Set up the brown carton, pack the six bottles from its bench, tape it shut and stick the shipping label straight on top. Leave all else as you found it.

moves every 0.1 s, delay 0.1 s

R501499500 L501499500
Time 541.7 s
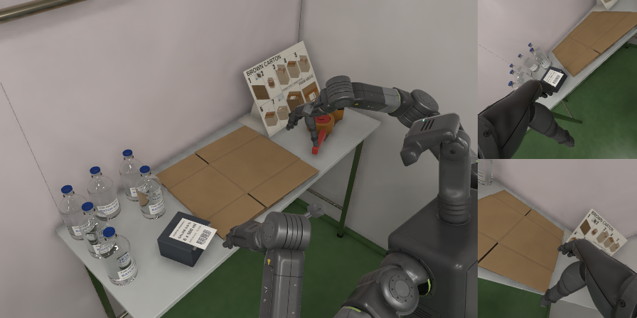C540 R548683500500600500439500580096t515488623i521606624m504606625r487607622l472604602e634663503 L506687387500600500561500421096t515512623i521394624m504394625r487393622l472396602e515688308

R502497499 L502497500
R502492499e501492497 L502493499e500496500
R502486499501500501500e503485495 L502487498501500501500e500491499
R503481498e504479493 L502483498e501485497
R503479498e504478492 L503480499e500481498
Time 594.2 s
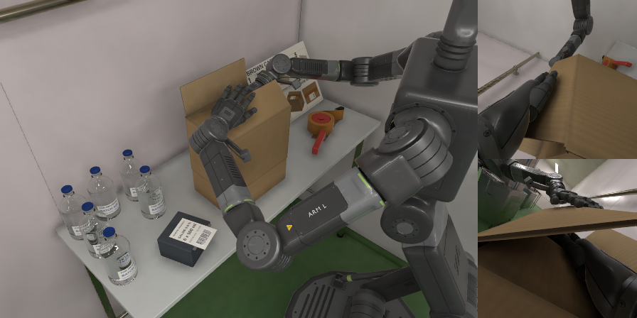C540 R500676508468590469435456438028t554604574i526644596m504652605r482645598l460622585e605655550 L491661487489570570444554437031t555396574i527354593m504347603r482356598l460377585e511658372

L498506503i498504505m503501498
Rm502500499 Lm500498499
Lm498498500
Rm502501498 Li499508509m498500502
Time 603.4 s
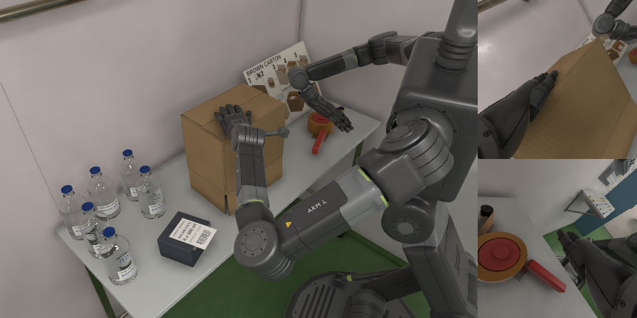C540 R576711552500600500595500470030t556604574i527643596m504654602r483642601l460623585e621639561 L497675485490590543520544412030t556396574i527356596m504347601r482355597l460377585e509654365

Lm497508508r499503503
R498500501 Lt499501502i501505505
R497501501 Lt501501502m497508509
R496501501
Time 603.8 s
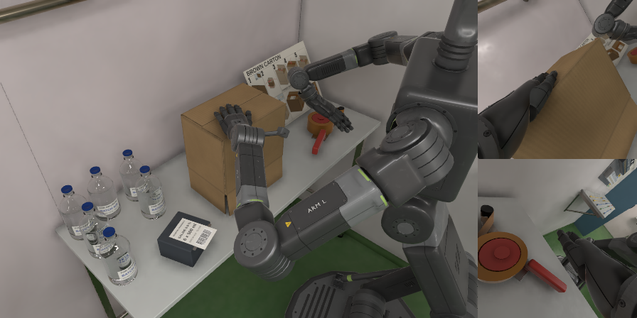C540 R575712552500600500595500469030t556604574i527643596m504654602r483642601l460623585e621639561 L497674485490590543520544412030t555396575i527357597m504347602r482355597l460377585e509653365

Lt500501501m497508508
hold
R499499500
Rr500502498 Lt499500501
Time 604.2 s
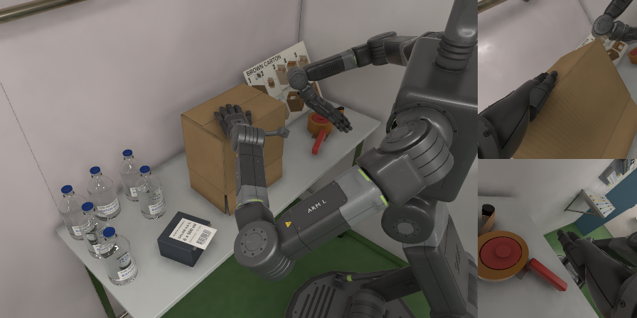C540 R575712553500600500595500469030t556604574i527643596m504654602r483642601l460623585e620639561 L497674485490590543520544412029t554396574i527357597m504347602r482355597l460377585e509653365

Rt506497502i499497504m500499501 Li502505505
Rt521476515i498488513m500491508r500502498l500500501
Rt519447533i496477520m500475517r502488510l502497504 Lt500501501i502505506
Rt491421545i496470521m500467519r503478517l505492509 Lt501501501
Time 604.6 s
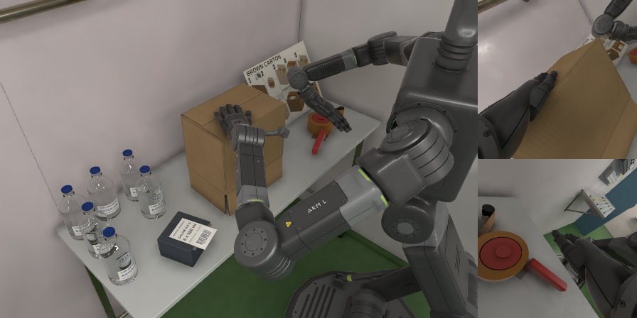C540 R575712553500600500595500469041t575580590i524631610m504642612r483640603l461622586e620639561 L497674485490590543520544412029t554396574i527357597m504347602r482355597l460377585e509654365

Rt447412534i497479513m500469513r504474517l509486513 Lr500503504
Rt443437515i498485507m500480506r503479510l509486512
Rt466466500i499493503m500488502r502485506 Lt500501501i502505505
Rt490487497l502495504 Lr499502502
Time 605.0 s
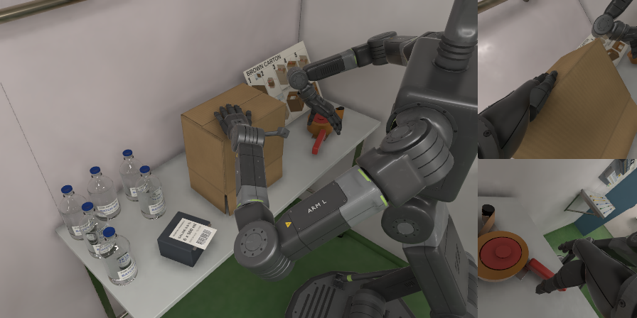C540 R575712553500600500595500469096t521493624i521607624m504609625r488611621l471606601e620639561 L497674485490590543520544412029t555396574i527357597m504347602r482355598l460377585e509654365

Rt494495498r500496501 Lt499500501
Rt494506501i500498501m500497500r500496500l501498501 Lt502501501
R499503500t496512501i500492501m500492500r500492500l501494503 Lt501501501r499503503
R499508500t499516501i500489501m499488500r500489500l501492504 Lt499501501
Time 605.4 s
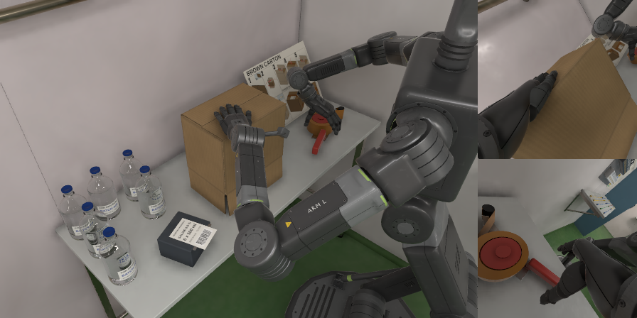C540 R575712553500600500595500469093t515495624i521602625m505603625r488603622l472602603e620639561 L497674485490590543520544412029t555396574i527357597m504347602r482355597l460377585e509654365

R499516500t500512500i500488500m499488500r500489500
R500521500t500511500i500488500m500488500r500489500l500495502 Lt500501501m497508509
R500524500t499505500i500488500m500488500r500489500l500493503 Lt502501501
R500525500t500506500i500495500m500490500r500489500l500489503 L499513497t501501501
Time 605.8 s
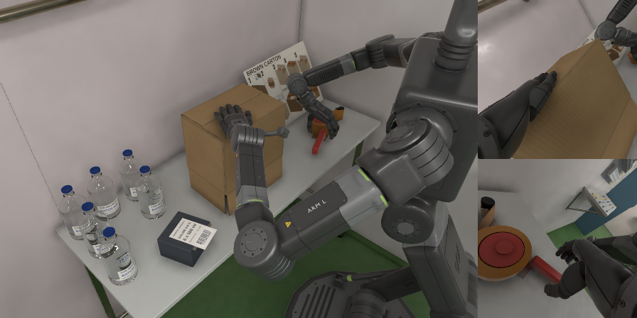C540 R575720553500600500595500469061t515509625i521585625m504587625r488588622l472594607e619643559 L497674485490590543520544412030t554396574i527357597m505346602r482355597l460377585e509653365

R499523500t500504500i500495500m500495500r500495500l500490502 Lt500500501m496507508
R499520500t500504500i500498500m500500499r500497500 Lt499500501m496508508r500503503
R499517500t501516498i500490499m500497499l500498500 Lm496509510
R499515500t500501500i500499500m500499500 Lt497500501i501505506m497510510
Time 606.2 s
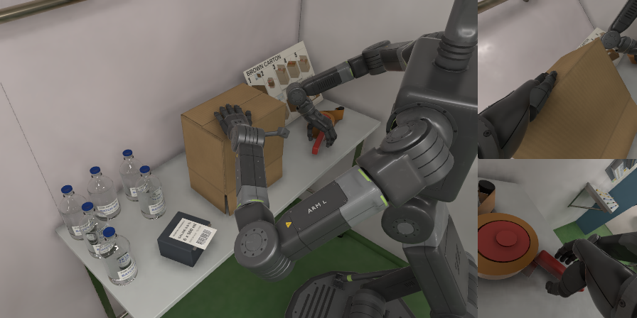C540 R575729553500600500595500469048t515517624i521579625m504582625r488582622l472583609e617647557 L497674485490590543520544412029t554396574i527357597m504346602r482355597l460377585e510654365

R499512499t500496500i500501500 Lm497509509
R499508500m500500501 Lt498500501m497510510
Rt500494500 Lt500500501i501505505m497509508
Rt500494500i500503500 Lt500500501m497508508
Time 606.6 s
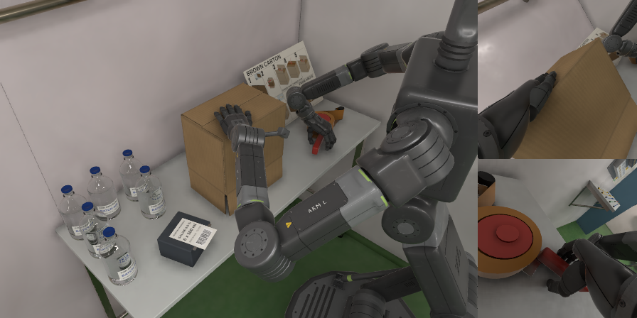C540 R576732553500600500595500469047t515517624i521578625m504580625r488581622l472583609e616648556 L497674484490590543520544412029t553395574i527356597m504347602r482355597l460377585e510654365

Rt499494501 Lt498500501m497507507
R498505500i500503501 Lt498500501
Rt499500501i500499501m500498501r500498500l500499500 Lt497500501
Rt500503500i500495500m500495500r500495500l500496500 Lt496499501m498508508
Rt500504500
Ri500495500m500495500r500495500l500496500
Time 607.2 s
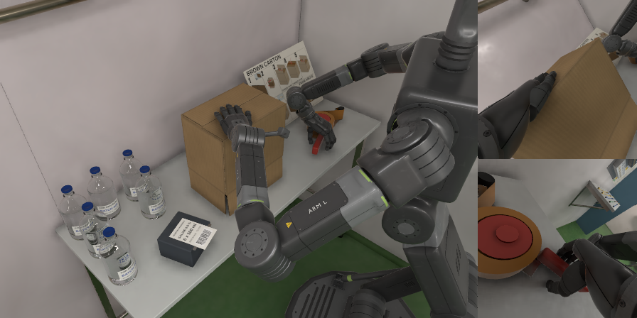C540 R576732553500600500595500469048t515516624i521580626m504578625r488578622l472580609e616648556 L497674484490590543520544412029t552395574i527356597m504346602r482355597l460377585e509654365

Rt500504500i500495500m500495500r500495500l500496500 Lt498500501r500503504
Rt500504500m500495500r500495500l500496500 Lt499501501
Rt500505500m500495500r500495500l500496500 Lt500501501
Rm500495500r500495500l500496500 Lt501501501
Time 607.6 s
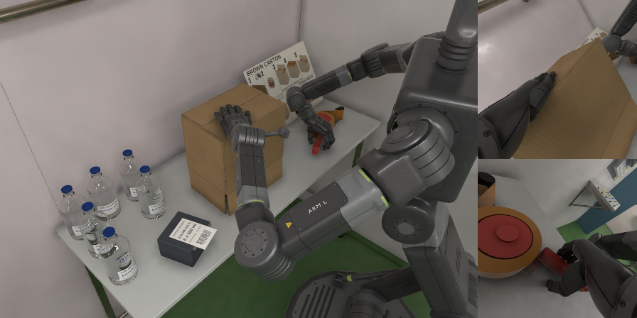C540 R575732553500600501595500469043t515517625i521579626m504571625r488572622l472575609e616648556 L497674484490590543520544412028t550395574i527356597m504346602r483355597l460377585e509654365

Rt500505500m500495500r500494500l501496500 Lt500501501r499503503
Rt500506500i500498500m500495500r500494500l501495500 Lt500500501
Ri500499500m500495500r500494500l500495500
Rt500507500m500495500r500494500l500495500
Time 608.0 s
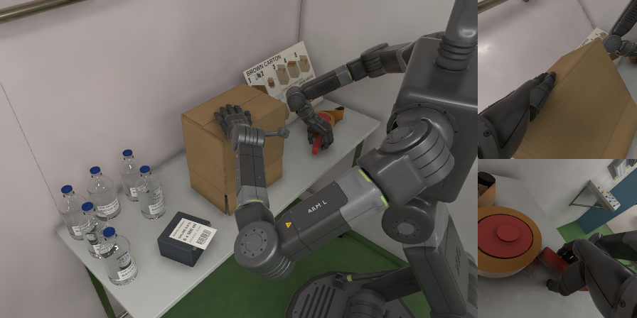C540 R575732553500600501595500469039t516518625i521579626m504565625r488565622l473570610e616648557 L497674484490590543520544412028t551395575i527356597m504347602r483355597l460377585e509654365

Rt499508499i500499500m500495500r500494500l500495500
Rt499509499i500499500m500495500r500494500l500494500 Lt500501500
Rm500495500r500494499l500494500
Rt500507500m500495500r500494499l500494500
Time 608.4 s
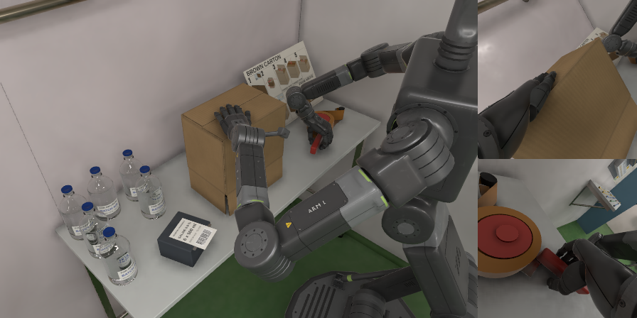C540 R575732553500600501595500469032t515522625i521580625m504559625r488558622l472563610e616648557 L497674484490590543520544412028t551395574i527356597m504347602r483355597l460377585e509653365

Rt500507500m500495500r500494500l500494500 Lt502501501m497508508
Rt500507500m500495500l500494500 Lt501500501
Rt500505499i500499500m500499500r500505500l500498500
Rt501520495i500491499m500497498r500510499l501508500
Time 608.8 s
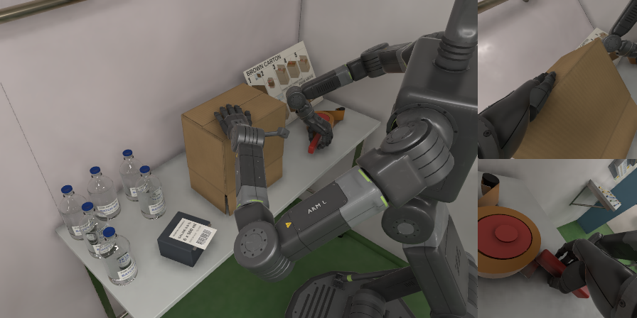C540 R575731553499600501595501469029t515523625i521580626m504554626r488553622l472555610e616648557 L497674484490590543520544412028t552395574i527356597m504347602r483355597l460377585e509653365

Rt503536486i499482497m501493496 Lt499500501i501506506
Rt506546477i499474494m501488493r500504500 Lt500501501
Rt504530484m501488493r500497499l500500499
Rt501516492i500487496m501485492r500494498l500496499 Lr499503503
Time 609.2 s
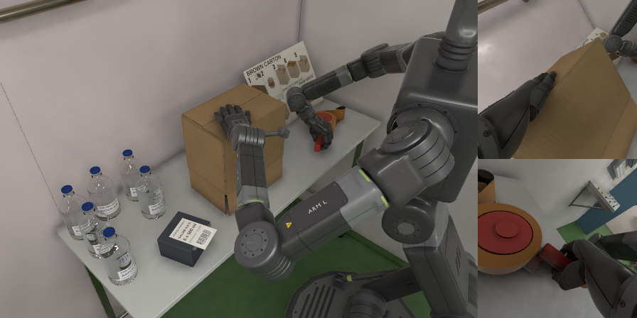C540 R576732553501600500595500469000t517551616i520565623m504550623r488562622l473565610e616648556 L497674484490590543520544412028t552395575i527357597m504347602r482355597l460377585e509654365

Rt502513493i500491498m500493499 Lt499500500
Rt502515491i500489497m500497501r500497499 Li500505506
Rt502517490i500487497m500495499l500498500 Lt498500500
Rt499503499i500491500m499502497r501490495l500494499 Lt498500501
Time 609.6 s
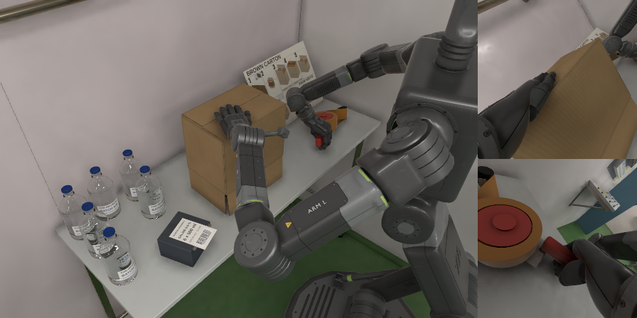C540 R575732553501600500595500469000t519558614i521563623m505543621r488556620l473561609e616648556 L497674484490590543519544412028t550395574i527356597m504347602r482355597l460377585e509653365

Rt499487506i501491500m500494493r502484491l504486495
Rt499482507i502491500m501489491r502485490l505486494 Li500505505
Rt498479508i502491500r502486489l506487493
Rt498484505i500491499m500494496r502488488l505488492
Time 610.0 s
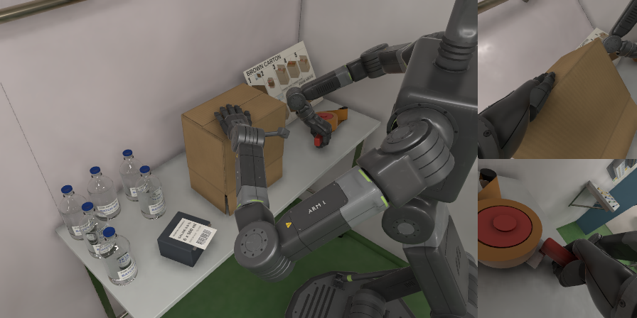C540 R576732552501600500595499469000t518545620i523557624m505534613r490539609l477546604e616648556 L497674484490590543519544412028t549394574i527356597m504347602r482355597l460377585e509653365

Rt499501500i498492499m500496496r502489487l504489491
Rt501512496i497492499m499496495r501490487l504489490 Lr499503504
Rt502521491i497491497r501493489l505491489 Lm498508509
Rt504528486i498490496r500496491l506492489 Lt500499500
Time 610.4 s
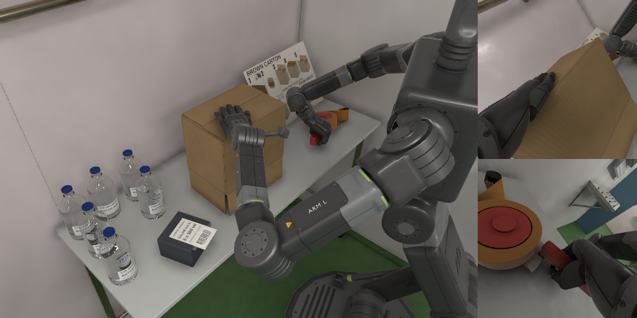C540 R576732553501600501595500469000t517541622i521550624m505531610r492525593l480532593e616648556 L497674484490590543519544412028t549394574i527356597m504347602r482355597l460377585e509653365

R498505498499500501500t505531484i499490495r500499493l507494488 Lr499502503
Rt506531483i500493496r500500494l508495488 Lt500501500m498507507r499502502
R499505497t507531482i501495497r500501495l508496488 Lt498500500i501506506
Lt501501500r500503502
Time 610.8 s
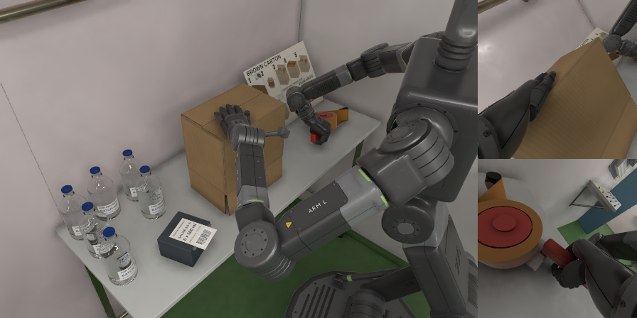C540 R575732553500600501595500470000t517546621i519554624m505530609r493522582l482526583e616648557 L497675484490590543520544412028t549394574i527356596m504346602r482355597l460377585e509654365

Rt499493500i500491495m501506500r498505500l502503499 Lt504502501m497509508r500503503
Rt497479502i500487494m501499495r499502496l501502498 Lm497509509r499504504
Rt496471503i499484492m500495491r499501495 Lr499504504
Rt495468503i498484491m500494490r500501493l502501498 Lt502501501i500506506
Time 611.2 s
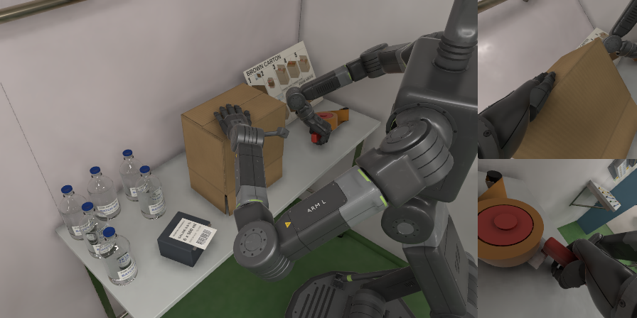C540 R576732553500600501595500470000t517539620i521549622m505531606r492525579l482527581e616648556 L497674484490590543519544412028t550395574i527357597m505347602r483355597l460377585e509653365

Rt495472503i498486491m500496492r499500493 Li500506507
Ri498488491m500498493r499500492 Lt501500500
Rt497483500i499490491m500499493r499500491 Lr499503504
Rt498483500i499494494m500500494r500500491 Li500506506
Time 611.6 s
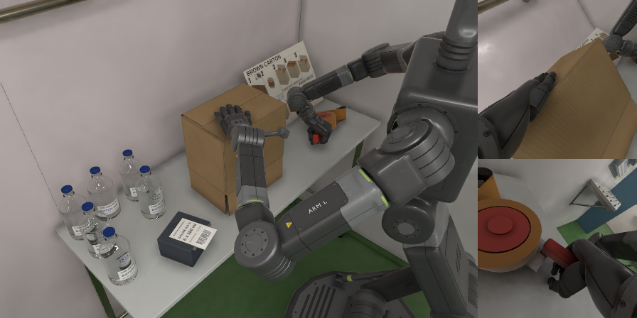C540 R576732553499600500595501469000t514520622i519535612m505526596r491525576l481528581e617648557 L497674484490590543519544412028t551395574i527357597m505347602r482356597l460377585e509653365

Rt497479501i500497498m500500494l503500498
hold
hold
Li500505506m497508508
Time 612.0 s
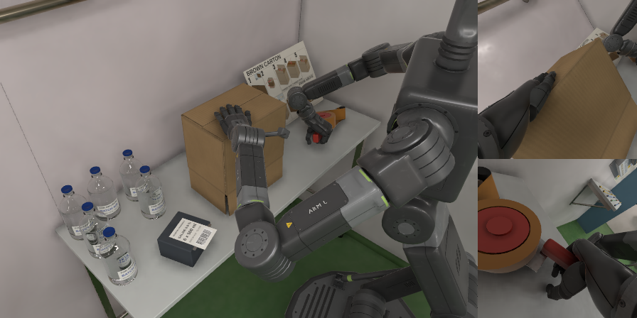C540 R576732552498600500595502469010t512504623i519533610m505526589r491525575l481528580e617648557 L497674484490590543520544412028t551395574i527357597m505347602r482355598l460377585e509653365

hold
Rt497502501i500503499m501505499r500504497l502503498
Rt494505501i500501498m500501495r500502495l503499493 Li500505505
Rt493507500m500501494 Lt500501501i499506506
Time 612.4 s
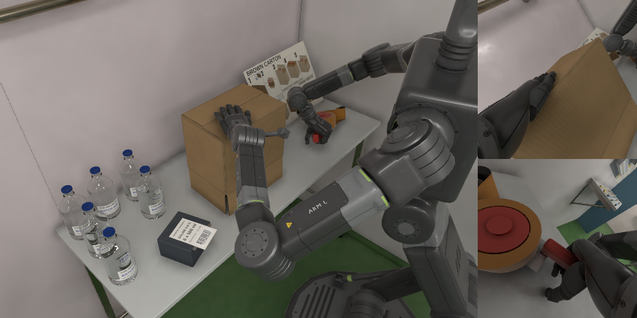C540 R575732553498600500595502469013t512503624i519535610m506528587r491527576l481529580e617648557 L497674484490590543519544412028t551395574i527356597m505347602r482355598l460377585e509653365

Rt491505499i500499498m500500492 Li499505505
Ri500500499 Lm496508508
Rt491502499i500501499m500502495
Rt493500499m500502495
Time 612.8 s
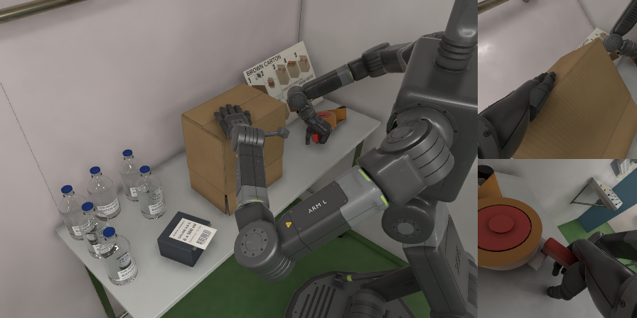C540 R575732553497600500595503469011t507506624i519535608m506529580r492527575l481528579e617648557 L497674484490590543519544412028t550395574i527357597m504347602r482355598l460377585e509653365

Lt501500500
Rt497500499m500502494
Ri500500499r500501495 Lr500503503
Ri500500498
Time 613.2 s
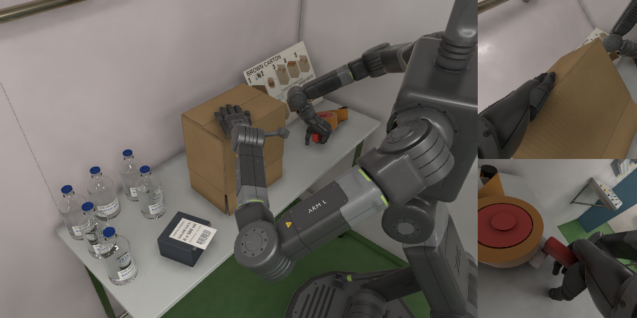C540 R575732553497600500595502469014t504504623i520536608m506530577r492527575l481528579e617648557 L497674484490590543519544412028t550394574i526357597m504347602r482355598l460377585e509653365

Rt498502500i500500498r500501496
Rt497503501r500502496 Li500505506m497508509
Rt497499500i500495492m500503496r499503496l502502497 Lt501501501
Rt496497499i499493491m500502494r499500493l503499493
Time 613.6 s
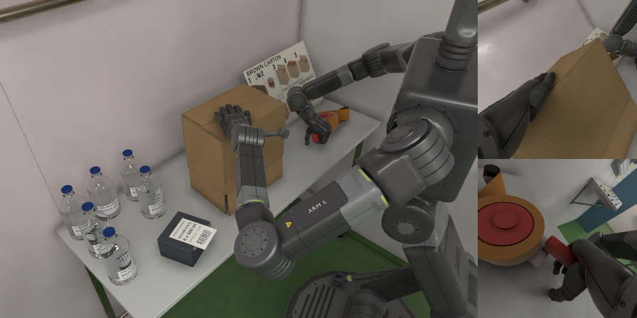C540 R575732553497600500595502469015t504504623i520537606m506531576r492528575l482529579e617648557 L497674484490590543519544412028t550394574i526356597m504346602r482355597l460377585e509653365

Rt494495498i499495494r499500492 Li501504504m497507507r501503504
Rt491496498i500498499l503498492
Rt491500497 Lm498507507
Rt492506498i500499500 Li500505505m498508508r500503503
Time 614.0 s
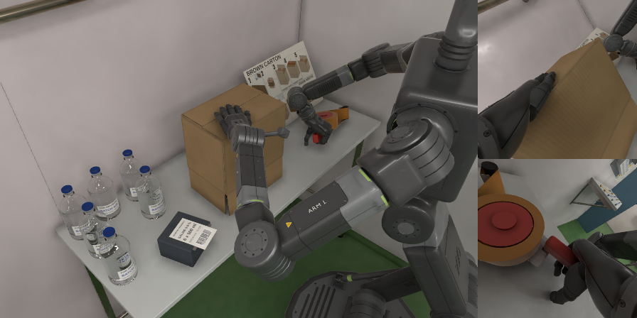C540 R575733553498600500595502469019t497499621i520534601m506531575r491528573l481529578e617648557 L497674484490590543520544412028t550395574i527356597m504346602r482355597l460377585e509653365

Rt497512499i500499500 Lr500504503
Lm497508508r500503502
Lr500503503
Lr500504504
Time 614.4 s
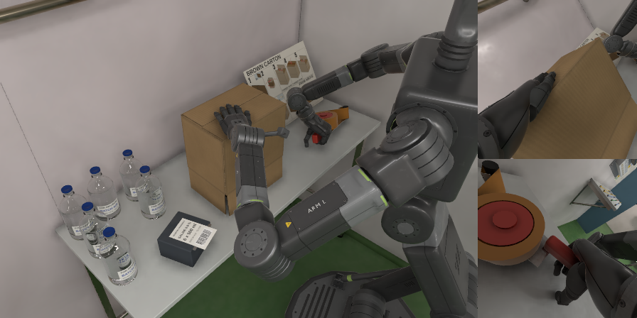C540 R575733553499600500595501469012t491506619i520534602m506532575r491528573l481529578e616648556 L497674484490590543520544412028t550395574i527357597m505347602r483355597l460377585e509653365

Li500505506
Lt501500500r500504505
Lr500504505
Rt497500500i500497493m500503496r500503496l502502496
Rt494506499i499496492m500502495r500501493l503499492 Li500505505r500503504
Rt493510497
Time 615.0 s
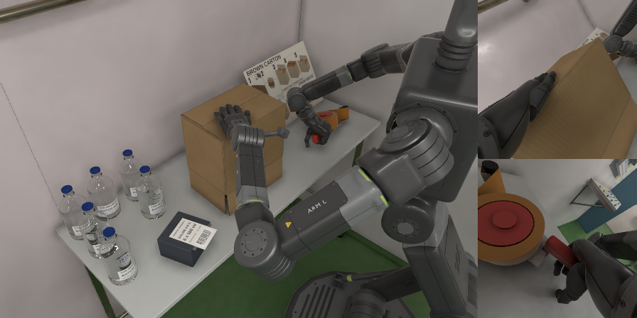C540 R575733553499600500595501469010t490508619i520534599m506533575r492529573l481530578e616648556 L497674484490590543520544412028t551395574i527356597m504347602r482355597l460377585e509654365

Rt493509497i499498499 Lt499500501
Rt497506498 Lr500502503
Rt502496501i500499500 Lr500502502
Rt505492503i500499500m499502495 Lt501501501
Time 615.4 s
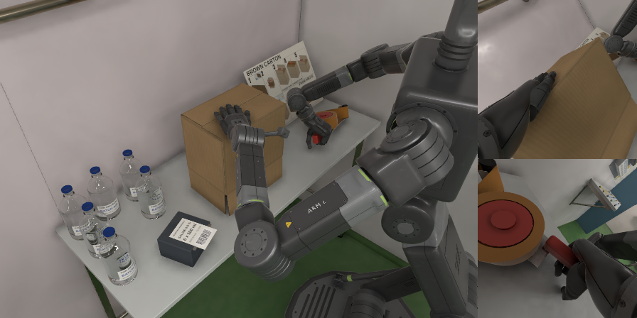C540 R575733553499600500595501469000t482517616i519533598m506532574r492529572l481530577e616648556 L497675485490590543520544412028t551394574i527356597m504346602r482355597l460377585e510654365

Lr500503503
Rt502494501 Lt502502501i500506506
Rt503496501 Lr500504503
Rt504500501 Lt501501501
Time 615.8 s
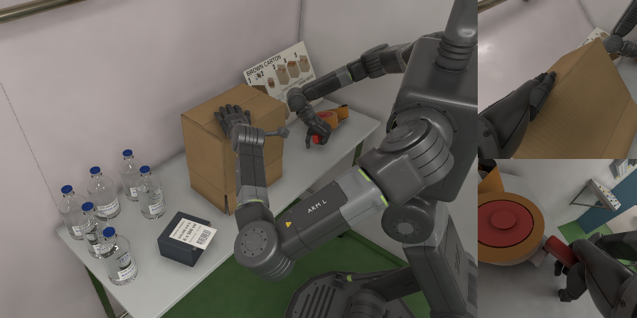C540 R575733553499600500595501469009t486509619i519534599m505533574r492529571l481530577e616648556 L497674485490590543520544412028t551395575i527357597m504347602r482355597l460377585e509653365

Rt504505501i500498498 Lt500500501
Lt499499500r500502503
Rt501506499 Lr500502502
Lt501501500r500503503
Li500506507r501504505
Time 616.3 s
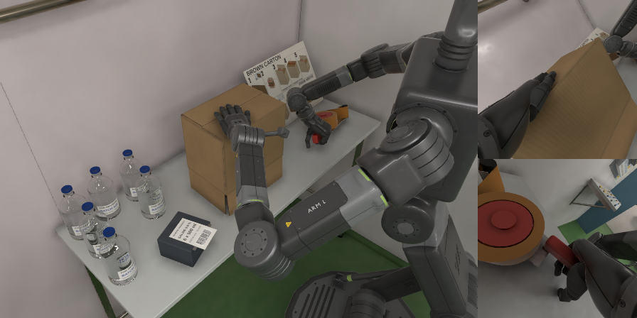C540 R575733553499600500595501469004t488514618i520534598m505533574r492529571l481530577e616648556 L497674485490590543520544412028t551394574i527357597m504347602r482355597l460377585e509654365

Rt498493501 Lt502502501r501502503
R500499500 Lt500500501r500503504
Rt498492501
Rt499496500 Lt499500500m497508509
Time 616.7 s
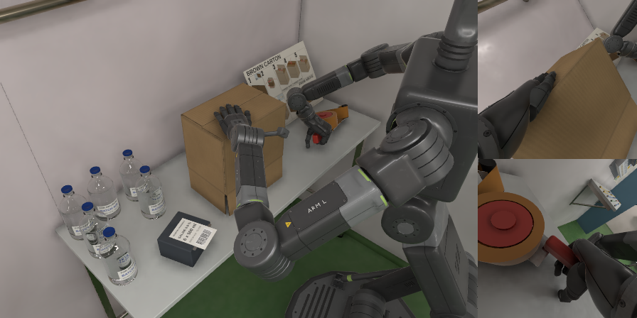C540 R576733553499600500595501469011t486507619i520534598m505533574r492529571l481530577e616648556 L497674485490590543520544412028t552395574i527356597m504347602r482355597l460377585e509653365

Rt499499499 Lt501501500i500506506
Rt501502500i499496492m500502495r499502494l502499493 Lt501501501
Rl503498491 Lt500500501m498507507
Rt501503500 Lm498508508
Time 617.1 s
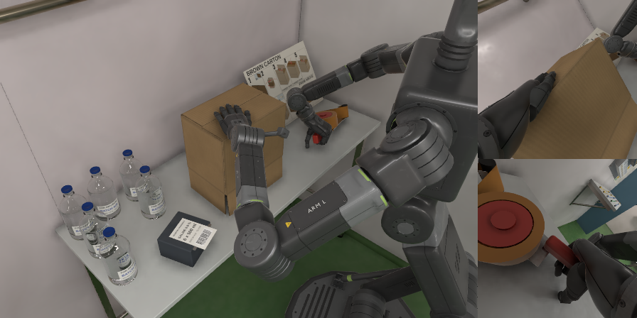C540 R576733553499600500595501469011t486506619i519532594m505533574r491529571l481530577e616648556 L497674485490590543520544412028t551395574i527357597m504346602r482355598l460377585e509654365

Rt501505500i500498498m500502494 Lm498507507
Rt501506500i500499499 Lt501501501m498508507
Rt501507500i500499500 Lr501503504
Rt502506500 Lt502502501m498508508
Lt502502501m498509509
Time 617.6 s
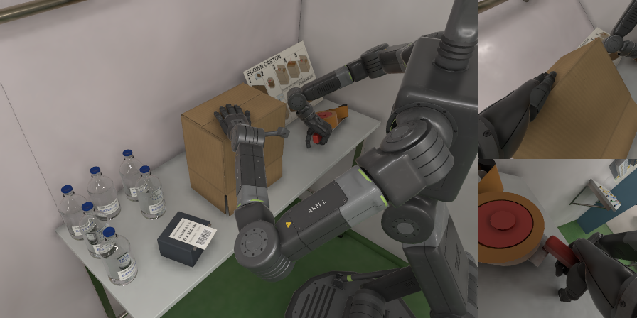C540 R575733553499600500595501469005t486513618i519533594m506533573r491529571l481530577e616648556 L497674485490590543520544412028t552395575i527357597m504347602r482355598l460377585e509654365

Lr500505505
Lr500505505
Lt502501500r500504504
Lr500503503
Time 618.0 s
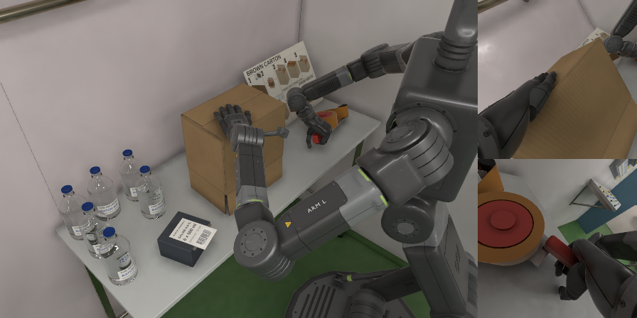C540 R575733553499600500595501469003t487515618i519533595m506533573r491529571l481530577e616648556 L497674485490590543520544412029t552396574i527357597m505347602r483355598l460377585e509653365

Lt501500500m497509509
Rt500489501i500497492m500503495r500502494l502499493 Li499505506
Rt501488501l503498491
Rt502489501 Lt499500500m497509509r500503503
Rt502497501i499498498 Li500504505r500503503
Rt501505500i499498499r499501494 Li500505505
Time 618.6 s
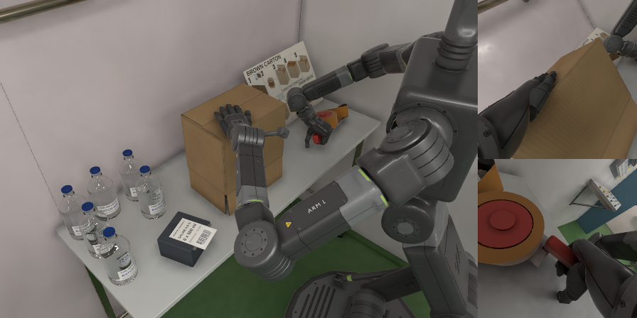C540 R576733553499600500595501470014t488504619i520533589m506533573r492530570l481530577e616648556 L497674485490590543520544412029t552395574i527356597m504347602r482355597l460377585e509653365

Rt499507500 Li499507507
Rt497508499i500498499
Lt501500501i500505505
Rt501499500
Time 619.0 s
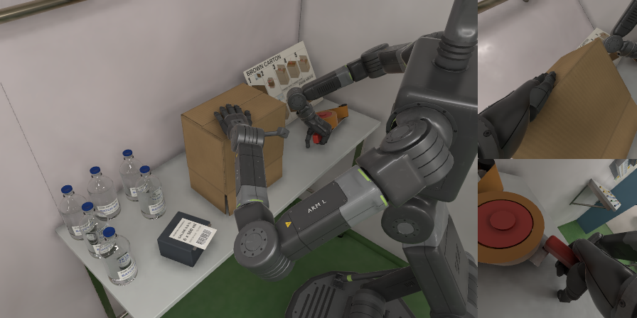C540 R576733553499600499595501469007t486511619i519533591m506533573r491529570l481530577e616648556 L497674485490590543520544412028t551395574i527357597m504347602r482355597l460377585e509653365

Rt503496501 Lt499500501
Rt505497501 Li500505505
Rt505501501
Rt505505501 Lt500501501m498509510
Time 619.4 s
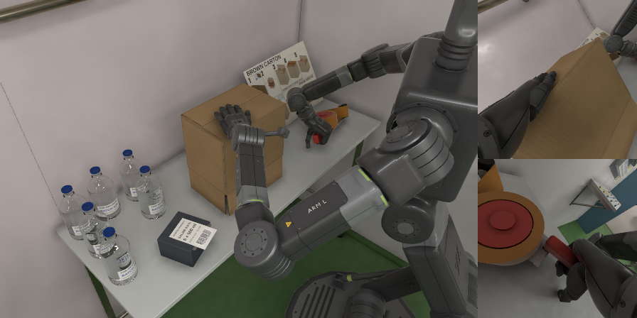C540 R576733553499600499595501470010t488508619i519533591m506533573r491529570l481530577e616648556 L497674485490590543520544412028t552395574i527357597m504347602r482355597l460377585e509653365

Rt502507500
Rt499508499i500498492r500503495l502501495 Li500505506
Rt497508498r500502494l503498491 Lt500500501m498508509
Rt496507497 Lm498507508
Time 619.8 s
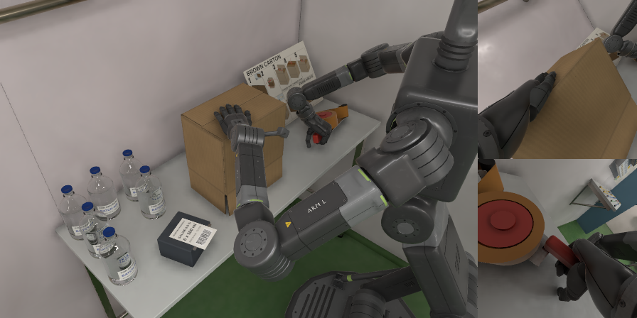C540 R575733553499600499595501469003t489515618i520533587m506534573r491530570l481531577e616648556 L497674485490590543520544412029t551395574i527356597m504346602r482355597l460377585e509653365

Rt497498499i499498498 Lm498508509
Rt499491502 Lt499500500
Rt501490503i499498500m499502495 Lt500501500i500505505m498509509
Lm498508508
